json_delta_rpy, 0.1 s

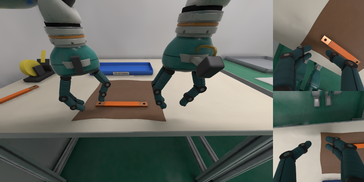R 379 -96 69, 1 0 -100, 2 100 0, 37, tips 0 -28 146, 12 27 147, -12 27 147. L 399 133 53, 2 2 -100, 52 -86 -1, 37, tips 0 28 145, 12 -26 146, -12 -27 147. Base. Head 0 34. Camera 195 0 225, 83 0 -56, 0 -100 0

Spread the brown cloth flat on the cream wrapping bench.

{"right": {"position": {"x": 0.1, "y": 3.0, "z": -0.6}}, "left": {"position": {"x": -2.1, "y": 5.4, "z": 0.8}, "rotation": {"roll": 0.2, "pitch": -0.2, "yaw": -3.9}}}
